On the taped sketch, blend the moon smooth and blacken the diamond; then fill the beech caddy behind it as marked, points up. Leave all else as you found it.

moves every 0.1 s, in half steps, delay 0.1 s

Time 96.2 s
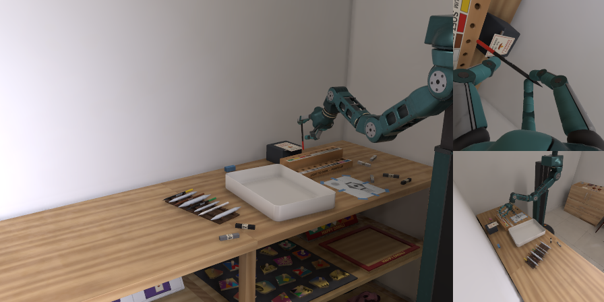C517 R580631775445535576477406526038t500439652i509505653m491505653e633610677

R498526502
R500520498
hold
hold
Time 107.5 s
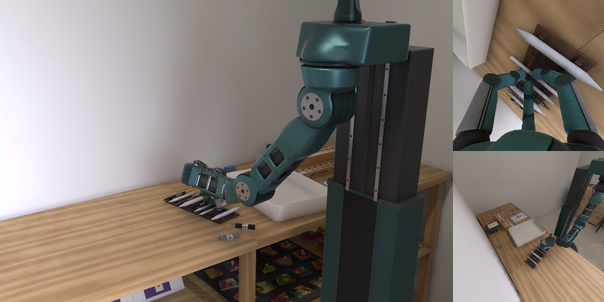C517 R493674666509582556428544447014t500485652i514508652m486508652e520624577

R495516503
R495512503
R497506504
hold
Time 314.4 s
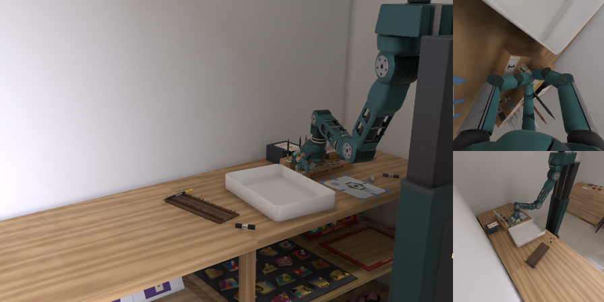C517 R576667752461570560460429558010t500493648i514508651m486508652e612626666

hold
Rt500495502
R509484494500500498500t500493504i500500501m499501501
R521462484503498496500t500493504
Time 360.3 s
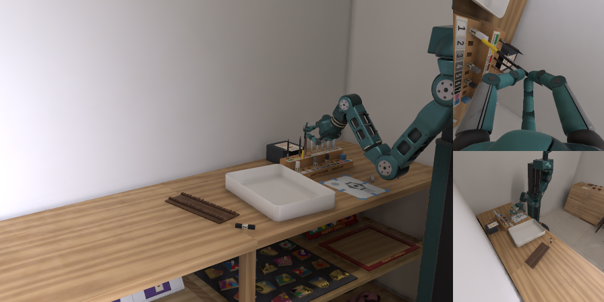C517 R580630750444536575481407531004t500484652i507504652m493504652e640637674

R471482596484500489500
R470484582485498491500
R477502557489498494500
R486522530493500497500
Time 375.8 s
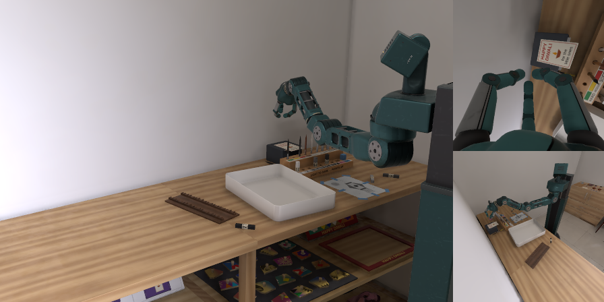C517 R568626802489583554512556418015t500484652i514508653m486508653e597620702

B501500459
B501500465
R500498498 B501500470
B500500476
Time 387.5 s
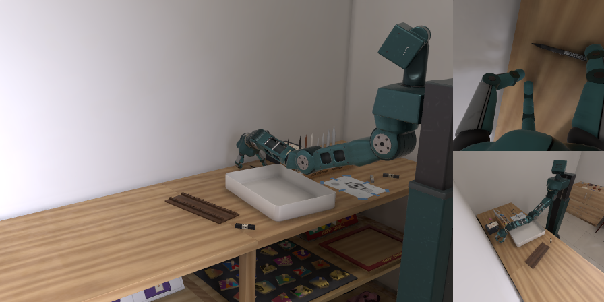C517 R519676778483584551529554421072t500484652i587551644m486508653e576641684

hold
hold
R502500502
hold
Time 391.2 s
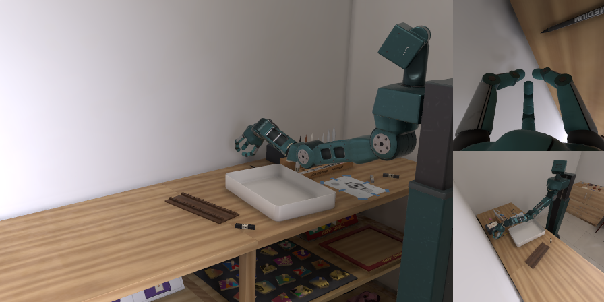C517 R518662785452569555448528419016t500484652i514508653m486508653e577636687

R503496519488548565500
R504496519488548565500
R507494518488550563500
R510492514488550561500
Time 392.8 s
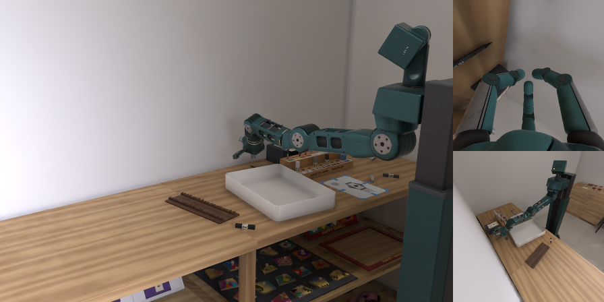C517 R528658786501536593503407535016t500484652i514508653m486508653e571620688

R522506482481556555500
R527508485482558554500
R529508487482560552500
R531512486482560550500
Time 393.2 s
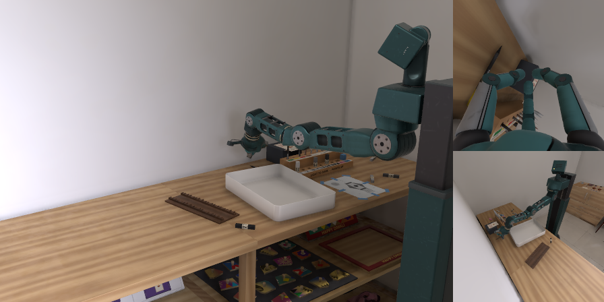C517 R534660782523553582554423534016t500484652i514508653m486508653e572620689

R531514486483562548500
R531516486483562548500
R527516485483562548500
R525518484483562548500
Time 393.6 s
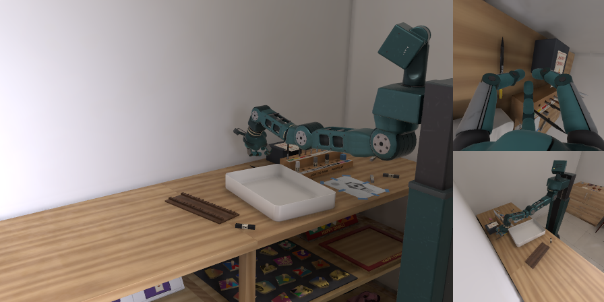C517 R541664777533573560588453508016t500484652i514508653m486508653e576622691

R521516488481562545500
R517514487481564547500
R512512490482564550500
R506512491482560550500
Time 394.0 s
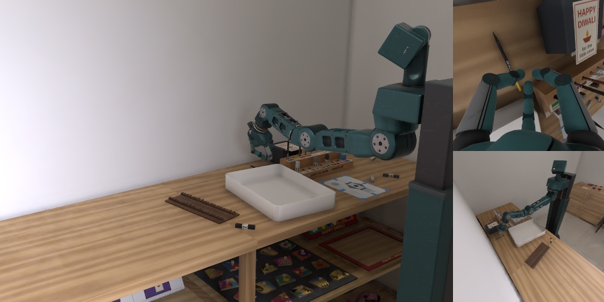C517 R544667774526590534593486467016t500484652i514508653m486508653e581625694

R501508494480560549500
R497506495480558549500
R494510499483552548500
R492518500484542540500
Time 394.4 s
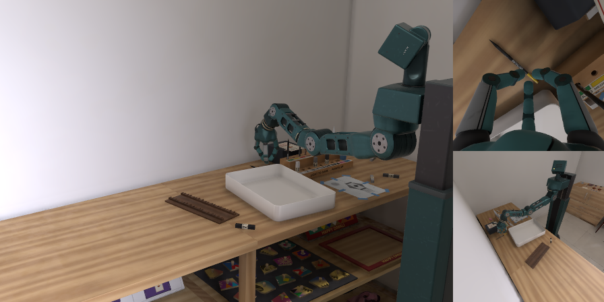C517 R543669773500599515572510431016t500484652i514508653m486508653e586630696

R494528501489524524500
R498532500
R500524500
hold
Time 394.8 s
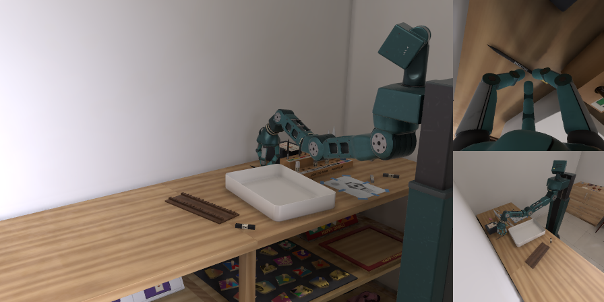C517 R542675773491599510563514424016t500484652i514508653m486508653e588633696

R500500500
hold
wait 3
Rt500488500
Rt500482503
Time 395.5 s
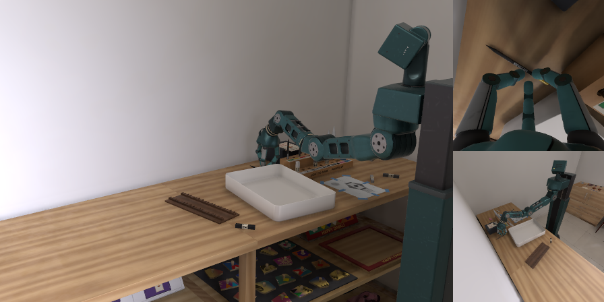C517 R542675773491599511563514424017t500482652i514508653m486508653e588633696

Rt500477505
Rt500477503
Rt500476501
Rt500476499
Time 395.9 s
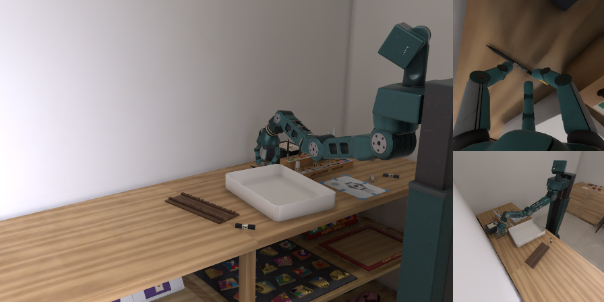C517 R542675773491599511563514424037t500452656i514508653m486508653e588633696

Rt500476498
Rt500482498
Rt500486498
Rt500490499
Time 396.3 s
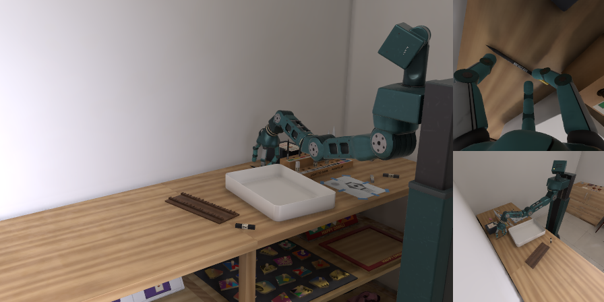C517 R542675773491599511563514424054t500427654i514508653m486508653e588633696

Rt500491499
Rt500492498
Rt500491498
R498502500t500491497
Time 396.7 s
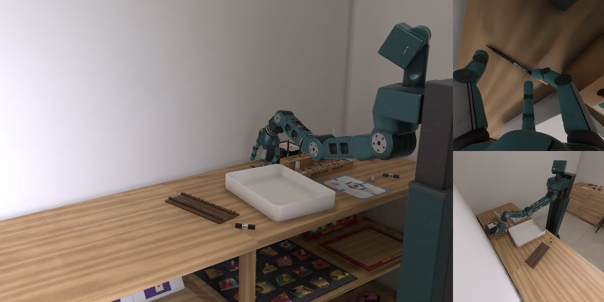C517 R542675773491599511563514424061t500416652i514508653m486508653e588633696

R496506499t500492498
R498514500t500495498
R500520498
R500520498
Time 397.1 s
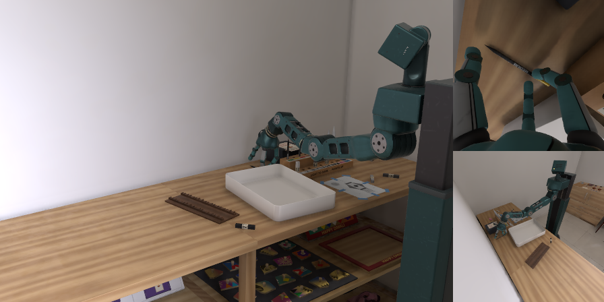C517 R542678773491599511563514424067t500408650i514508653m486508653e588634695

R500516500
R500510500
hold
Ri500500499
hold
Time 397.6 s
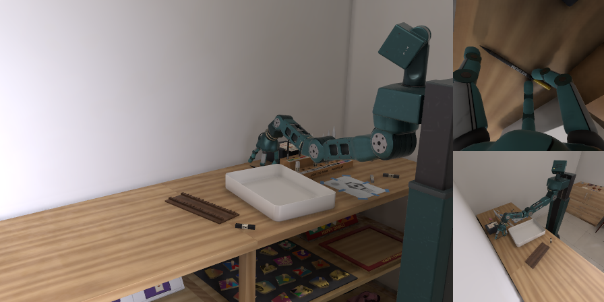C517 R542680772491599511563514424066t500407650i513508652m487508652e588635695

R500502500m500500499
R500498500m499501500
R500496502m498501500
Ri500500501
Rm500500501
hold
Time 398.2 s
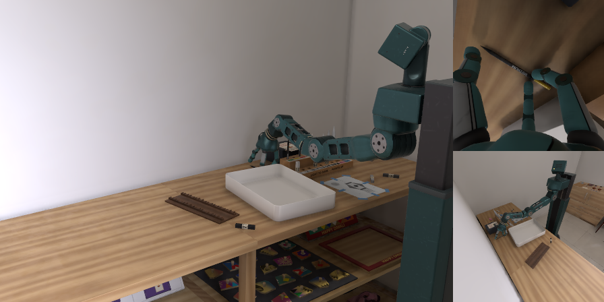C517 R542679773491599511563514424067t500407650i514508653m485508653e588634695

Ri492495499m508495500
Rm509495498
hold
hold
Ri497498499m504498499
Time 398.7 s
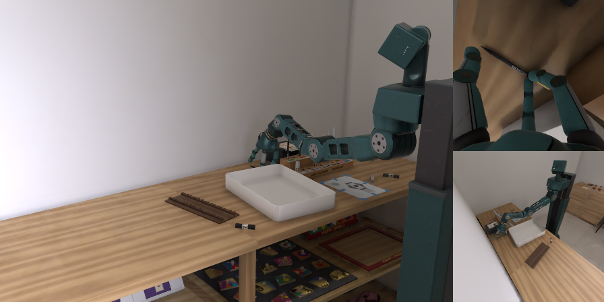C517 R542679773491599511563514424057t500407650i507504652m492504652e588634695

Ri495497497m506497498
Ri494496496m508496497
Ri492496495m509495495
Ri491495494m511494493
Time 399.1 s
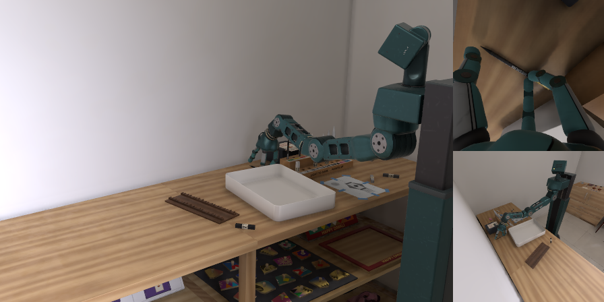C517 R542679773491599511563514424056t500407650i507504652m493504653e588634695

Ri490495493
hold
hold
hold
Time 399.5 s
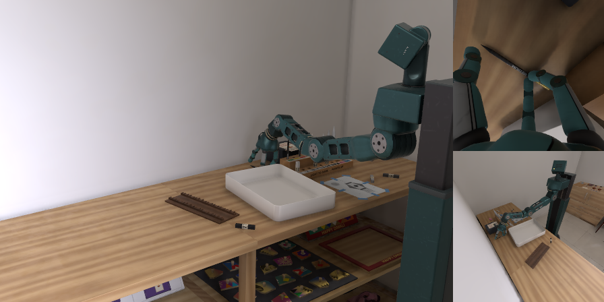C517 R542679773491599511563514424057t500407650i508504652m493504653e588634695

hold
hold
R498500500
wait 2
R500496498
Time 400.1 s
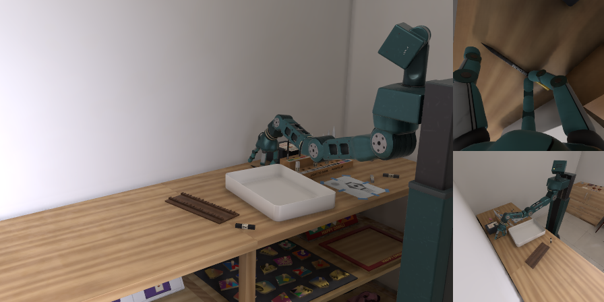C517 R541679773491599511563514424057t500407650i508504652m493504653e588634695

R500492498
R500486500
R500482502
R500480500
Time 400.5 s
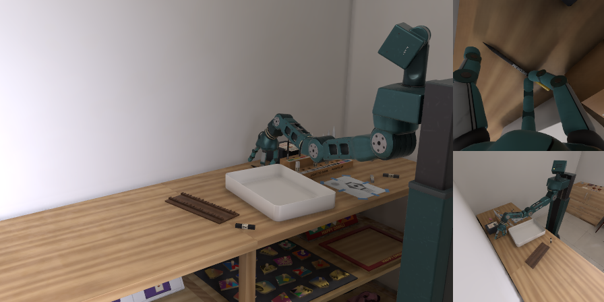C517 R541677772491599511563514424057t500407650i508504652m493504653e588633695

R502480500
R500486500
R500494500
hold
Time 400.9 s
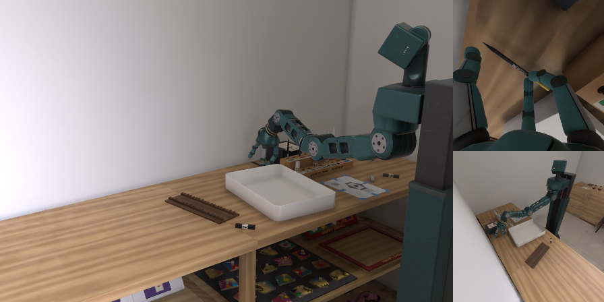C517 R542674772491599511563514424057t500407650i508504652m493504653e588633695

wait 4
R500496500
R500488500e500488500
R500478500e500476500
R500468500e500466500
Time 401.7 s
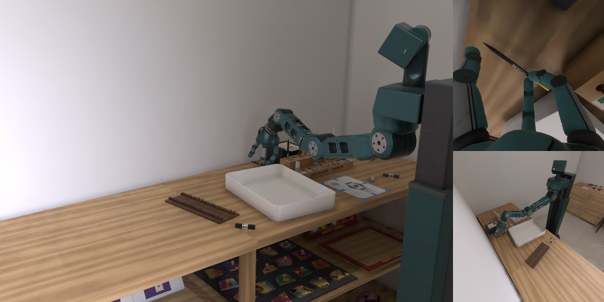C517 R541672773491599511563514424057t500407650i508504652m493504653e588630696

R500458500e500460500
R500448500e500456502
R500454500e500458500
R500456500e500458500
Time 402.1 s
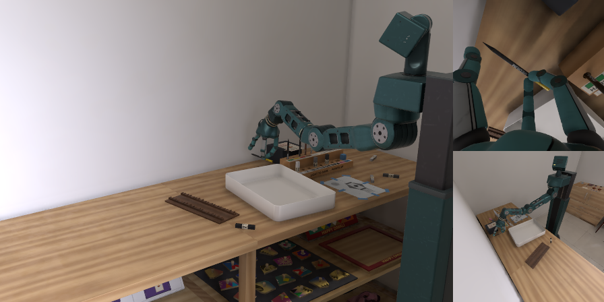C517 R541662773491599511563514424057t500407650i508504652m493504653e588621696

R500458500e500460500
R500462500e500462500
R500464500e500464500
R500466500e500466500
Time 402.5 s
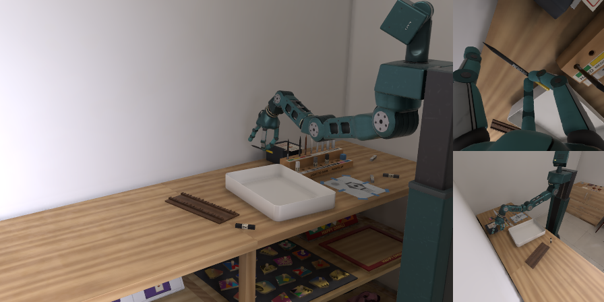C517 R541654773491599511563514424057t500407650i508504652m493504653e588612696

R500468500e500466500
R500464500e500464500
R500464498e500464500
R500460498e500462500
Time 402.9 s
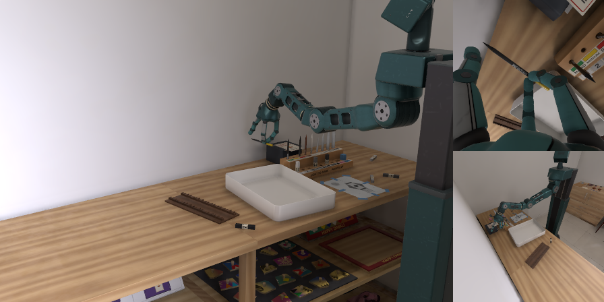C517 R541646773491599511563514424057t500407650i508504652m493504653e588604696

R500460500e500460500
R500462500e500460500
R500460500e500458500
R500458500e500458500
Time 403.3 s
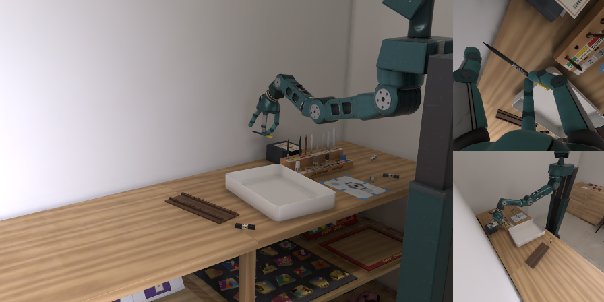C517 R541637772491599511563514424057t500407650i508504652m493504653e588595696

R500458500e500460500
R500462500e500462500
R500470500e500466500
R500482500e502474498
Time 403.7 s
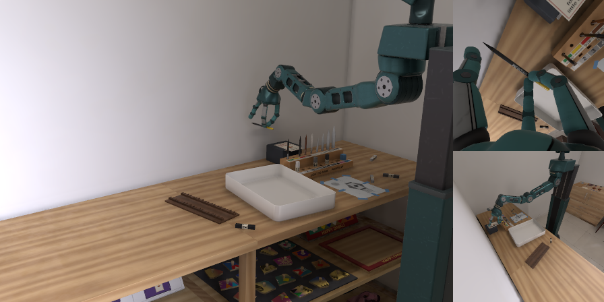C517 R541629773491599511563514424057t500407650i508504652m493504653e588587696

hold
hold
hold
hold
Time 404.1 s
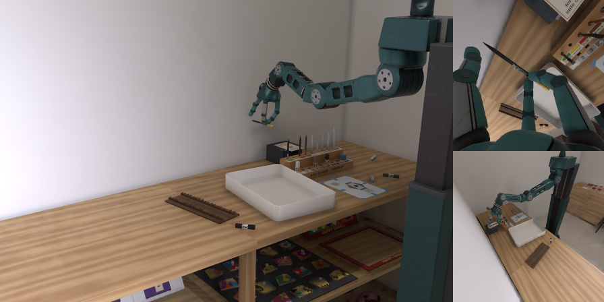C517 R541628772491599511563514424057t500407650i508504652m493504653e588586695

hold
R487500485507480487500
R471502470513460472500
R461504460515448462500
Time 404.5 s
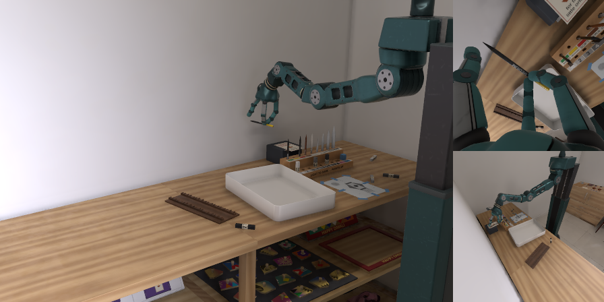C517 R539628770499599515575510435057t500407650i508504652m493504653e585586694

R459504458516444458500
R457504457516442458500
R459504458516440460500
R460502456516440460500
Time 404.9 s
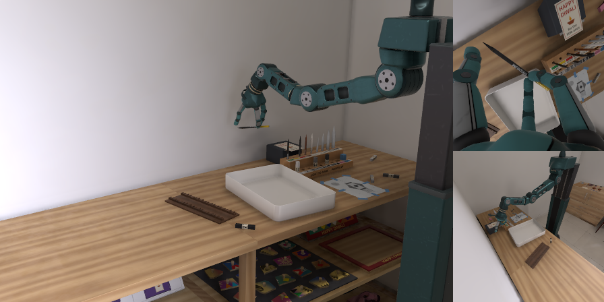C517 R530629761520593531596489473057t500407650i508504652m493504653e576587687

R458502453516440458500
R456504453514440458500
R456504453514442458500
R456504451514440458500
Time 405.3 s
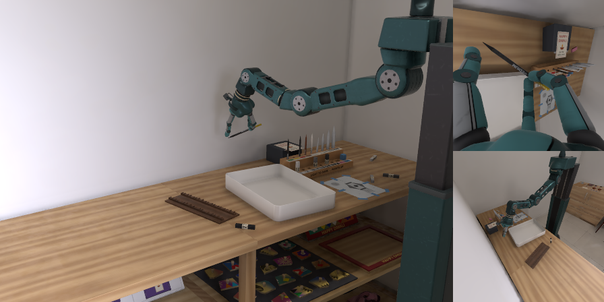C517 R521629751529580552590459513057t500407650i508504652m493504653e567589679

R456506451514440460500
R456508451514442460500
R457512449514442458500
R457514449514442458500
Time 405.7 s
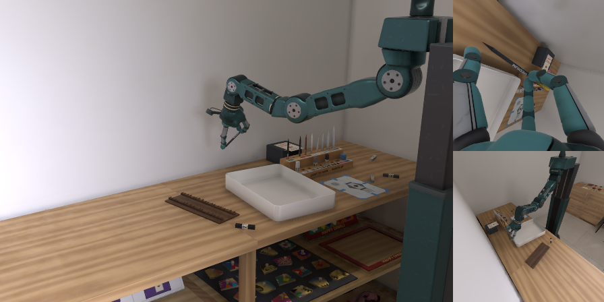C517 R511630741523565572560432542057t500407650i508504652m493504653e561592669

R457518449514440458500
R456520451516442458500
R456524453518442459500
R458528453520442459500
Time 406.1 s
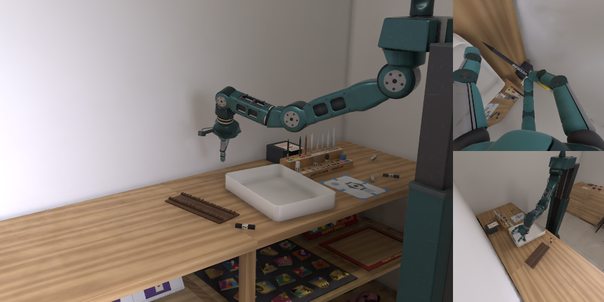C517 R501634731506550586514414549057t500407650i508504652m493504653e558598659

R460532454520442457500
R460532454518442457500
R461534450516442458500
R463536446516442458500
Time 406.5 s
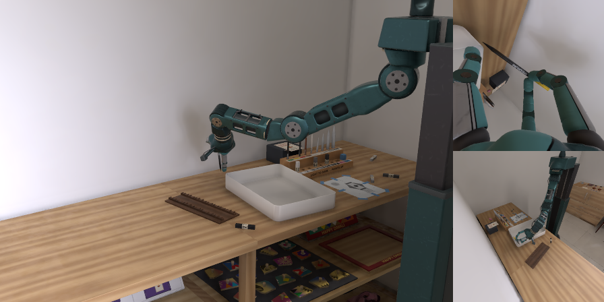C517 R491641721481540590466412532057t500407650i508504652m493504653e558604650

R466534445514442456500
R471534439511444453500
R476536434509444451500
R479534431507446451500
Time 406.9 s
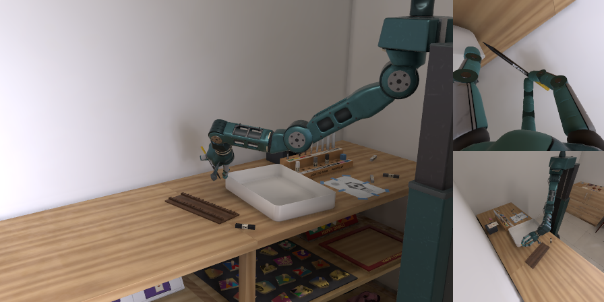C517 R484649707458543580430429501057t500407650i508504652m493504653e559610643

R486534426504448448500
R494532424500450445500
R503532421498450445500
R511530419496452444500
